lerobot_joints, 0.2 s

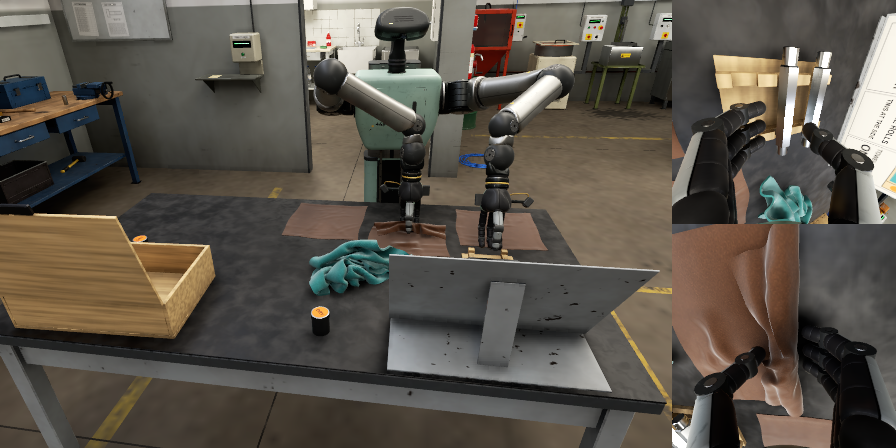R joints 114 0 -118 109 -59 6 24, 450 33 22, 15 -1 -99, -98 13 -15, 43, tips 0 -31 145, 23 29 146, 0 30 146, -23 30 147. L joints 113 41 -121 99 -54 -6 -39, 665 234 79, 44 -5 -89, 89 -9 45, 42, tips 0 31 145, 23 -29 147, 0 -29 147, -23 -29 146. Torso joints 690. Base. Camera 1679 -106 666, -88 -7 -46, -6 100 -3
{"right_j1.pos": 114.2, "right_j2.pos": 0.4, "right_j3.pos": -118.5, "right_j4.pos": 109.1, "right_j5.pos": -58.9, "right_j6.pos": 6.0, "right_j7.pos": 23.8, "right_grip.pos": 34, "right_thumb_x.pos": 0.0, "right_thumb_y.pos": -31.0, "right_thumb_z.pos": 145.1, "right_index_x.pos": 23.0, "right_index_y.pos": 28.7, "right_index_z.pos": 146.5, "right_middle_x.pos": 0.0, "right_middle_y.pos": 29.6, "right_middle_z.pos": 146.4, "right_ring_x.pos": -23.0, "right_ring_y.pos": 29.5, "right_ring_z.pos": 146.7, "left_j1.pos": 113.0, "left_j2.pos": 41.0, "left_j3.pos": -121.4, "left_j4.pos": 98.8, "left_j5.pos": -54.4, "left_j6.pos": -5.9, "left_j7.pos": -39.0, "left_grip.pos": 33, "left_thumb_x.pos": 0.0, "left_thumb_y.pos": 30.8, "left_thumb_z.pos": 144.8, "left_index_x.pos": 23.0, "left_index_y.pos": -29.0, "left_index_z.pos": 146.7, "left_middle_x.pos": 0.0, "left_middle_y.pos": -29.0, "left_middle_z.pos": 146.6, "left_ring_x.pos": -23.0, "left_ring_y.pos": -29.1, "left_ring_z.pos": 146.3, "t1.pos": 689.8, "forward.pos": 0.0, "left.pos": 0.0, "turn_left.pos": 0.0}

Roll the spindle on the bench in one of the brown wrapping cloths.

{"right_j1.pos": 114.0, "right_j2.pos": 0.3, "right_j3.pos": -118.7, "right_j4.pos": 108.9, "right_j5.pos": -58.7, "right_j6.pos": 5.6, "right_j7.pos": 23.6, "right_grip.pos": 34, "right_thumb_x.pos": 0.0, "right_thumb_y.pos": -31.5, "right_thumb_z.pos": 145.2, "right_index_x.pos": 23.0, "right_index_y.pos": 29.7, "right_index_z.pos": 147.0, "right_middle_x.pos": 0.0, "right_middle_y.pos": 29.7, "right_middle_z.pos": 147.1, "right_ring_x.pos": -23.0, "right_ring_y.pos": 29.9, "right_ring_z.pos": 147.0, "left_j1.pos": 112.9, "left_j2.pos": 40.9, "left_j3.pos": -121.4, "left_j4.pos": 98.6, "left_j5.pos": -54.4, "left_j6.pos": -5.9, "left_j7.pos": -39.1, "left_grip.pos": 33, "left_thumb_x.pos": 0.0, "left_thumb_y.pos": 30.6, "left_thumb_z.pos": 144.8, "left_index_x.pos": 23.0, "left_index_y.pos": -29.3, "left_index_z.pos": 146.7, "left_middle_x.pos": 0.0, "left_middle_y.pos": -28.8, "left_middle_z.pos": 146.6, "left_ring_x.pos": -23.0, "left_ring_y.pos": -29.2, "left_ring_z.pos": 146.3, "t1.pos": 689.6, "forward.pos": 0.0, "left.pos": 0.0, "turn_left.pos": 0.0}
